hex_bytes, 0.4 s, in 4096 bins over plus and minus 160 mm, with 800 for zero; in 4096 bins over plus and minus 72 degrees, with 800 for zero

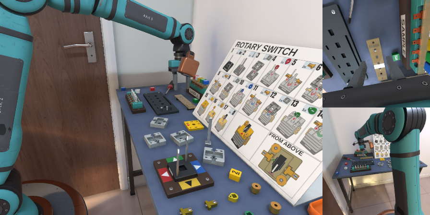R 93 267 835, 3 99 -10, 95 0 31, 48. Camera 1119, 0 40 91, 100 0 0

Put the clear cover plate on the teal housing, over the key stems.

81C8028E88008008008FA
